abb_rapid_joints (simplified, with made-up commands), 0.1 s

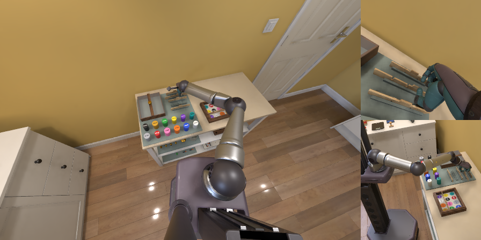R joints 18 96 79 67 -125 47 55, 740 202 50, 10 2 -100, 97 22 10, 8, tips 18 31 107, 18 64 108, 7 44 74, -9 40 66, -21 39 59. Torso joints 741. Base. Camera 11 157 811, 51 2 -86, 4 -100 0
MoveAbsJ [17.6,95.6,78.6,67.2,-125.5,46.6,54.6], v10, fine, tool0;
g_MoveTo 7.9;
Set_thumb [17.7,30.7,106.6];
Set_index [17.8,63.5,107.7];
Set_middle [6.6,43.6,73.9];
Set_ring [-9.5,39.8,66.2];
Set_little [-21.4,39.2,59.4];
Set_torso [741.1];
Set_base [0.0,0.0,0.0];

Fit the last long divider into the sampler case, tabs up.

MoveAbsJ [17.9,96.3,77.9,67.6,-126.9,45.5,55.4], v30, fine, tool0;
g_MoveTo 2.8;
Set_thumb [17.7,35.7,106.6];
Set_index [18.8,58.5,107.7];
Set_middle [6.5,43.6,74.0];
Set_ring [-9.5,39.8,66.3];
Set_little [-21.2,39.2,59.0];
Set_base [-0.1,-0.1,0.0];
